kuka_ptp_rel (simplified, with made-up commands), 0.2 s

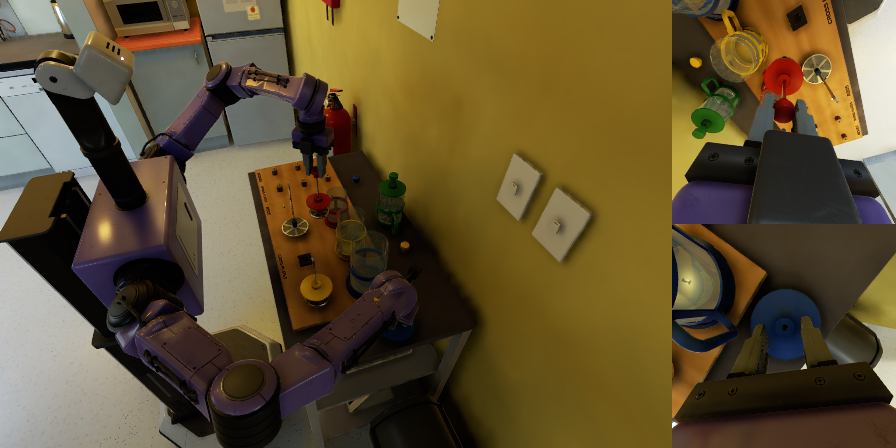R joints 112 58 57 96 89 64 -32, 577 -273 38, 25 26 -93, 71 -70 -1, 42. L joints 127 27 79 89 -17 -120 -26, 473 73 273, 0 0 -100, -79 62 0, 26. Torso joints 666. Base. Camera 322 -675 818, 18 69 -70, 96 -29 -3

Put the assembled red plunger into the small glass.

R: PTP_REL {A1 0.06, A2 -0.03, A3 0.03, A4 -0.07, A5 0.05, A6 0.12, A7 -0.09}
L: PTP_REL {A1 -1.22, A2 -0.05, A3 0.45, A4 -7.19, A5 1.31, A6 -5.46, A7 -3.39}
L: GRIP(22.5)
SET_torso({t1 -0.9})
